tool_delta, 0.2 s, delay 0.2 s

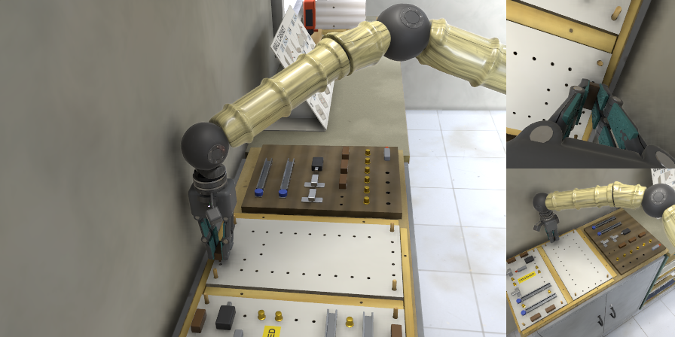R -128 708 874, 0 100 0, -98 0 19, 16. Base. Camera 777, -4 52 85, 100 9 0

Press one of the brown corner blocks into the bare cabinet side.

R500500507500500500484 B500500500
